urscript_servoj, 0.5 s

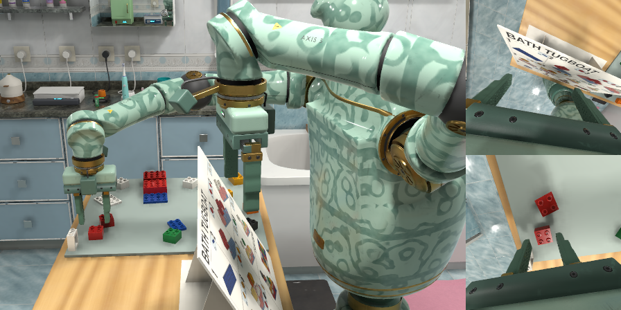R joints 99 13 -106 46 -107 96 -82, 637 -163 57, 0 0 -100, -100 9 0, 46. L joints 158 54 -127 108 164 -117 84, 405 295 314, -1 1 -100, 0 -100 -1, 110. Torso joints 315. Base. Camera 571 969 619, -21 -91 -35, -98 22 0
servoj([1.7300, 0.2326, -1.8512, 0.8065, -1.8696, 1.6674, -1.4336]) # right
rq_move(150) # right
servoj([2.7539, 0.9359, -2.2103, 1.8914, 2.8631, -2.0442, 1.4725]) # left
rq_move(0) # left
set_torso([0.315])
set_base([0.000, 0.000, 0.0000])

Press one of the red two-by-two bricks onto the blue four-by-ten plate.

servoj([1.7205, 0.2354, -1.8503, 0.8113, -1.8731, 1.6519, -1.4270]) # right
